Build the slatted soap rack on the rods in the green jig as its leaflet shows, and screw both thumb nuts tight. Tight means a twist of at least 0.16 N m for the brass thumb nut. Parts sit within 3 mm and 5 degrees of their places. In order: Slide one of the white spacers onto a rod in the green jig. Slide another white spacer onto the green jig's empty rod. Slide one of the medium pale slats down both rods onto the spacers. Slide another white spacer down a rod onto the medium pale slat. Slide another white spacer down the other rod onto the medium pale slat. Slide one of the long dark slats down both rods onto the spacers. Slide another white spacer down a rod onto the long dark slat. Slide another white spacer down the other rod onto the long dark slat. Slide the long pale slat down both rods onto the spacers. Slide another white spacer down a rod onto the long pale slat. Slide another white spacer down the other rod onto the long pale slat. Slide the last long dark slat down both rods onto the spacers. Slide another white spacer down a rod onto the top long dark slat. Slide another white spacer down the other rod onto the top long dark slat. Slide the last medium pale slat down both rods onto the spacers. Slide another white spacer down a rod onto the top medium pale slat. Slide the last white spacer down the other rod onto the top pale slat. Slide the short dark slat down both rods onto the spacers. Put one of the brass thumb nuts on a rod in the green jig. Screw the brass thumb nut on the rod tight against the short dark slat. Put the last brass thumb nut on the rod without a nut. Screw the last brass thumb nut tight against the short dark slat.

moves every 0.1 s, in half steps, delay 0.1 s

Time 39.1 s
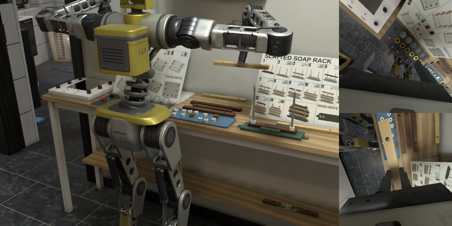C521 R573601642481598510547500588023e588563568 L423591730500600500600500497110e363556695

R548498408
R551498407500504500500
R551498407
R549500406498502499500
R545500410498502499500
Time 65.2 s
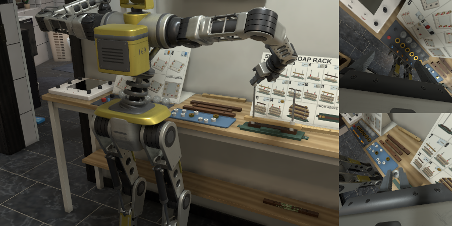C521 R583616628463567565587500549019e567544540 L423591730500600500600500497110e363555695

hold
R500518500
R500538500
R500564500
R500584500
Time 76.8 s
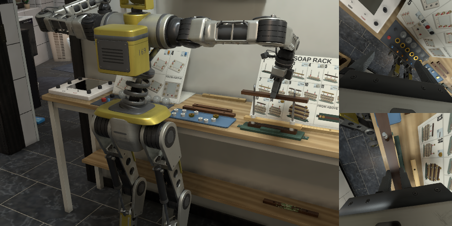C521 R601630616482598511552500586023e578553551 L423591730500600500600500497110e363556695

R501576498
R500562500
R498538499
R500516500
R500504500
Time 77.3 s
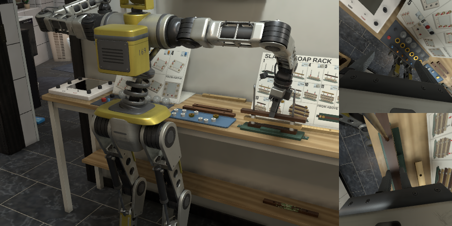C521 R601648617482598511552500586023e582556556 L423591730500600500600500497110e363556695

hold
hold
hold
hold
R500500500500500500514
R500500500500500500509
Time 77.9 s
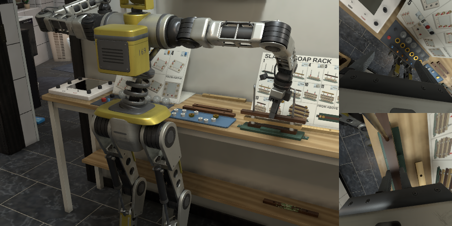C521 R601649617483598511552500586024e583557556 L423591730500600500600500497110e363556695

hold
hold
R500498500
R500482500
R498464499
R486448498501500503500
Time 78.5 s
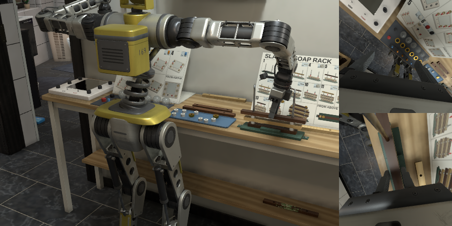C521 R601646616483598511552500586032e582555555 L423591730500600500600500497110e363556695

R468442499502498505496e480486471
R435460497503494508500e475488467
R410484495506490511500
R413496494506492511500
R430498495503494508500
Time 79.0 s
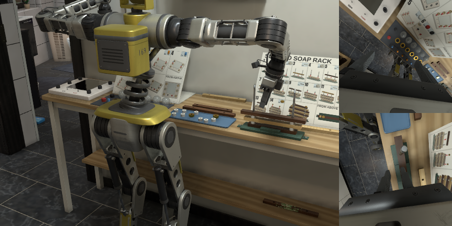C521 R585636616476596513547500588028e576551547 L423591730500600500600500497110e363556695

R440500497503494508500
R439502499503494508500
R424504503504492511500
R410506514507490514500
R418518542507490514500
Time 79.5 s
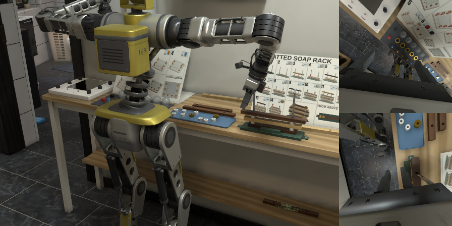C521 R566637616467593515541500591028e575550547 L423591730500600500600500497110e363556695

R437532571505488513500
R448538586504488515500
R454540593506490516500
R454540593507490514500
R456538588505490513500e530556599
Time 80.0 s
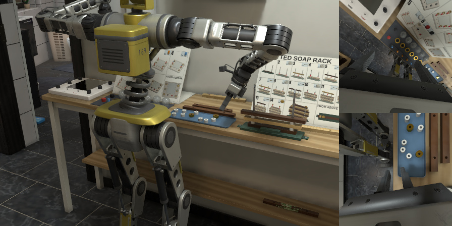C521 R549646637453587515531500595028e588566569 L423591730500600500600500497110e363556695

R467528568504492511500
R479518547504496506500
R488510521
hold
R500500500500500500500
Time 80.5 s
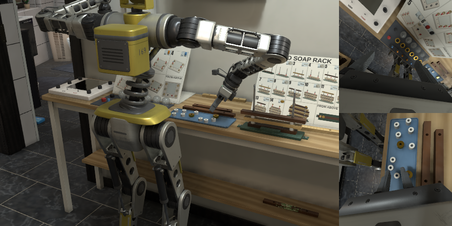C521 R543652650446583515527500596028e591573581 L423591730500600500600500497110e363555695

hold
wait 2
R501512498
R502526496
R502536496
R502540496
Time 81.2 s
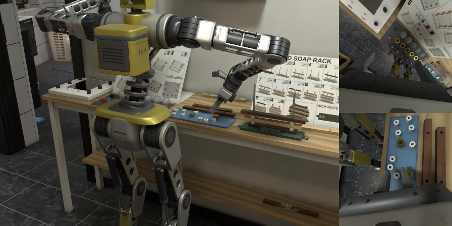C521 R543655650446583515526500596028e591574582 L423591730500600500600500497110e363555695

R502532496
R500520500
R500508500
hold
hold
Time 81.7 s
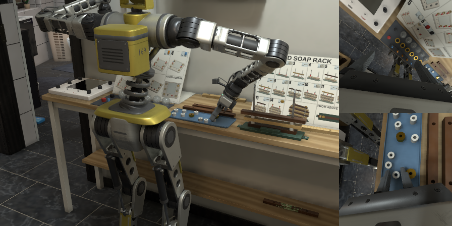C521 R543662650446583515527500596028e590577584 L423591730500600500600500497110e363555695

hold
R500500500500500500488
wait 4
R500500500500500500497
hold
hold
R500482500
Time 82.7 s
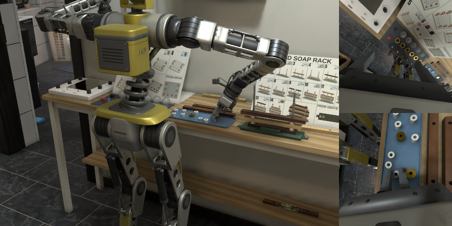C521 R543662650446583515527500596018e590577584 L423591730500600500600500497110e363555695

R500460500
R503436497
R511420490500502500500
R528418473500506500500
R545424459500510500500
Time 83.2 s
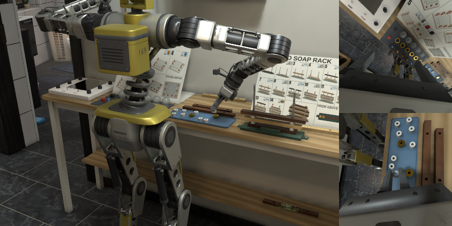C521 R545646648447583516528500596018e590568574 L423591730500600500600500497110e363555695

R556428449500514500500
R560430444499516502500
R561430442499516502500
R563430443500514500500
R563430443500514500500e449470433
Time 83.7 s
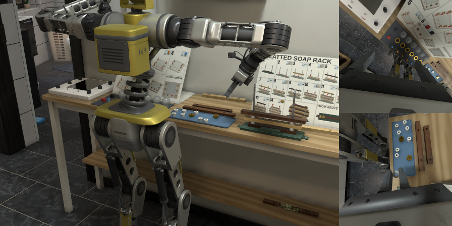C521 R559629635449583522540500592018e582556556 L423591730500600500600500497110e363555695

R563432443499516502500
R565436444499516502500
R570442446500514500500
R582462454500514500500
R593482459499514502500
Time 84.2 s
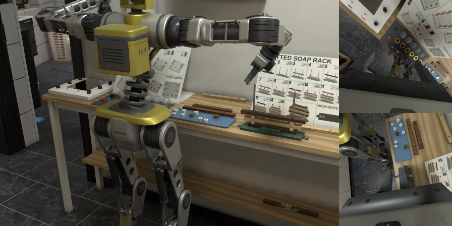C521 R579609618453583530554499584018e568549540 L423591730500600500600500497110e363556695

R600496464499514502500
R603500465500516500500
R605502466501516498500e525516522
R604502468499514497500e531520529
R596508471498514499500
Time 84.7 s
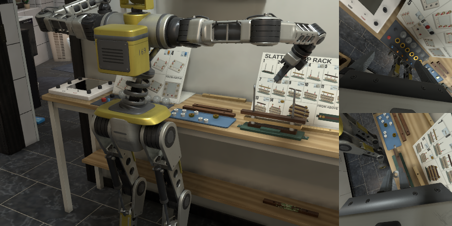C521 R607608607457582537565499576018e574552545 L423591730500600500600500497110e363556695

R581514475498512499500
R551520484498508499500
R523520493
R505514498
hold
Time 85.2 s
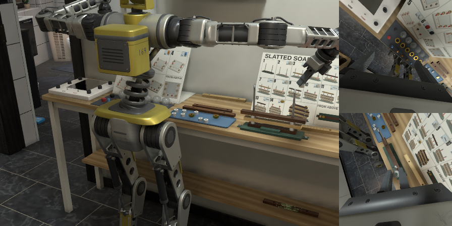C521 R622611603460583540571500571018e579554551 L423591730500600500600500497110e363556695

hold
hold
hold
R494502508
R484502517
R480504520500502500500
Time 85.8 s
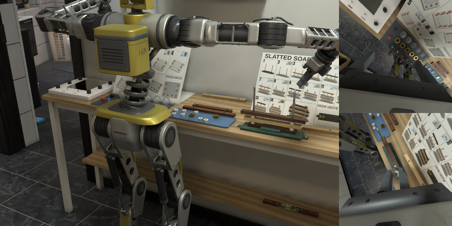C521 R621612603461583540571500571018e579554551 L423591730500600500600500497110e363556695

R481504518
R488502512
R494502508
R497506503
R497510501
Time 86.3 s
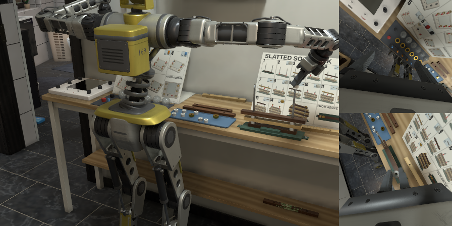C521 R617613607461583540571500570018e578553550 L423591730500600500600500497110e363556695

R500512500
R500512500
R500508500
R500502500
hold
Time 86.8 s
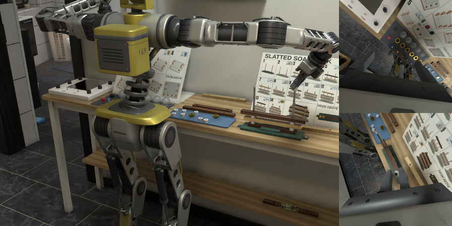C521 R617615607461583540571500570018e578554550 L423591730500600500600500497110e363556695

hold
R500520500
R500544500
R502572501
R502592501
R500596500
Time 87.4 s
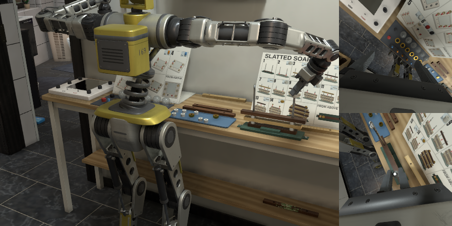C521 R617624607461583540571500570018e580555552 L423591730500600500600500497110e363556695

R502586501
R502556501
R502528501
hold
R500502500
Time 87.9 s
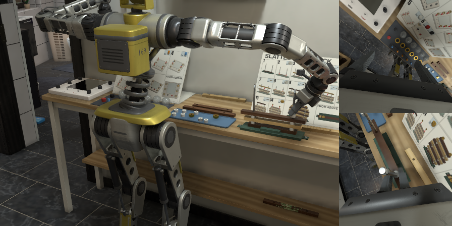C521 R617643607461583540571500570018e584559559 L423591730500600500600500497110e363556695

hold
hold
R500500500500500500510
hold
hold
hold
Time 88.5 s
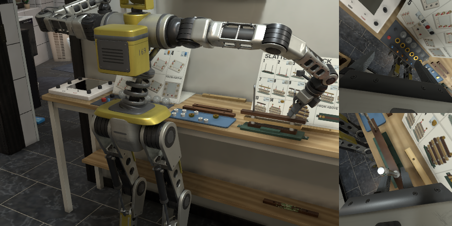C521 R617643607461583540571500570028e584559559 L423591730500600500600500497110e363556695

R500488500
R500470500
R500442500
R500414500
R498398499
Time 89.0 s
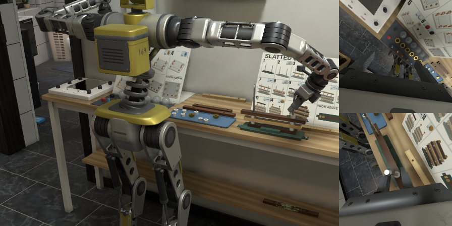C521 R617636608461583540571500570028e582557556 L423591730500600500600500497110e363556695

R497396501e480488471
R482412510500498500500e481496474
R458440525500494500500
R433468538502490501500
R414488549501488503500
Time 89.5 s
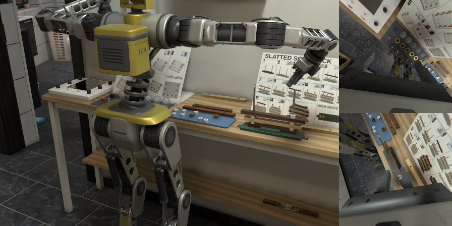C521 R611612611461583539569499572028e575553547 L423591730500600500600500497110e363555695

R405498554499488502500
R403500555500488500500
R404500553502488501500
R402500552502488501500
R403500555500488500500
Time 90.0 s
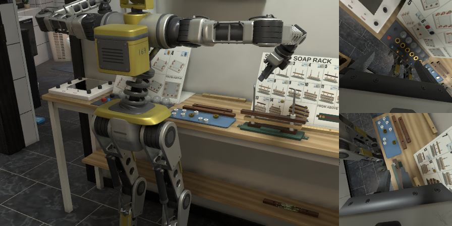C521 R587611624456583534561500579028e574551545 L423591730500600500600500497110e363555695

R403502555499488502500
R406512552501488503500
R412526550502488501500
R415542547500488500500
R418554546500488500500
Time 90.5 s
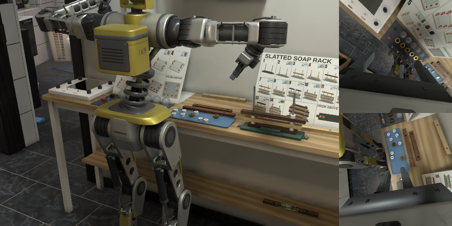C521 R559615640452583528551500586028e582556556 L423591730500600500600500497110e363555695

R420560545502488501500
R421562543502488501500
R421562543500488500500e529550586
R420562545500488500500e523552596
R422562546501488498500
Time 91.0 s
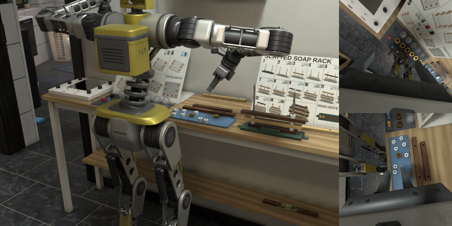C521 R539630652449583523541500591028e590566573 L423591730500600500600500497110e363556695

R421562543500488500500
R421560543500488500500
R422562542500488500500
R433552536500490500500
R453536527501494498500
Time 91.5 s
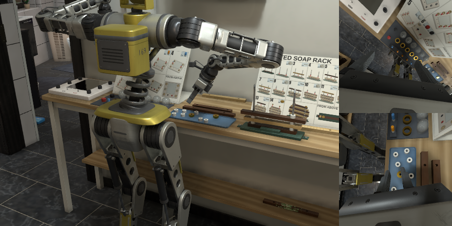C521 R517647664447583516530500595028e589583600 L423591730500600500600500497110e363556695

R473520516503496499500
R490508507
R500502500500500500500
hold
hold
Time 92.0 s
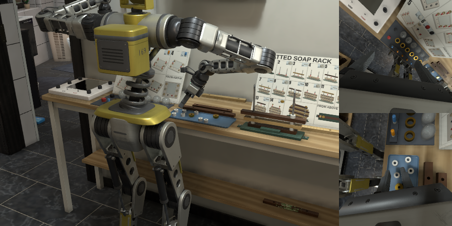C521 R510653668446583515526500596028e586589608 L423591730500600500600500497110e363556695

hold
R500512500
R501526498
R499538497
R499542497
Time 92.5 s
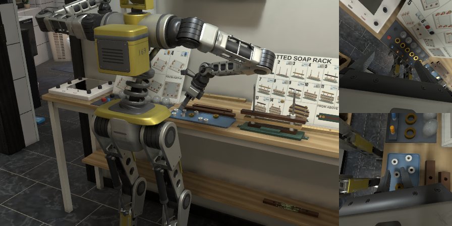C521 R510658668446583515527500596028e585591608 L423591730500600500600500497110e363556695

R499532497
R500518500
hold
hold
R502500501500500500488
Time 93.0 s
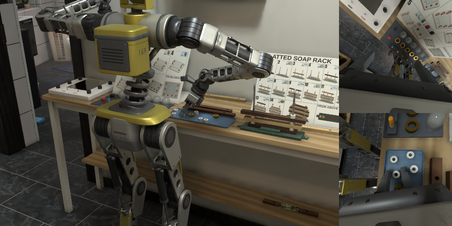C521 R510663668446583515526500596028e584593608 L423591730500600500600500497110e363556695

hold
hold
R500500500
R500500500500500500497
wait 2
R500488500
R503474497
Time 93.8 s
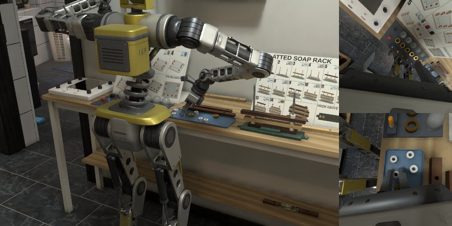C521 R510662668446583515526500596018e584592608 L423591730500600500600500497110e363556695

R520456489e519466482
R538444480
R558440469
R572440462
R577440460
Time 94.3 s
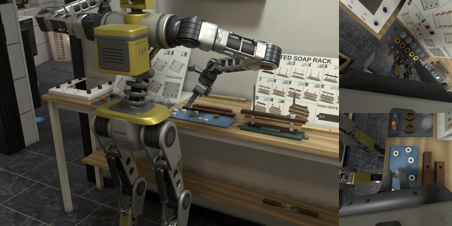C521 R522647661447583515527500596018e590580596 L423591730500600500600500497110e363555695

R575442459
R575442459
R578442458
R578440458
R577440460
